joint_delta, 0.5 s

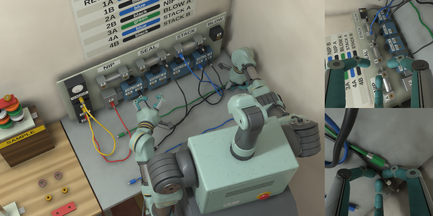R joints 42 8 -8 46 42 -104 105, 586 -277 1, 1 -3 -100, 30 -95 3, 17, tips 0 -17 133, 14 8 132, -14 8 132. L joints -7 4 3 134 52 -67 15, 475 149 249, 88 -40 -26, -37 -20 -91, 42, tips 0 29 133, 25 -15 133, -25 -14 133. Torso joints 509. Base. Camera -439 353 1761, 49 -13 -86, -26 -96 -1

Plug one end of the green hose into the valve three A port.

R477501513552512458513483t500508500i492495500m507496500 Lt500500500i500500500m500500500 B500500500
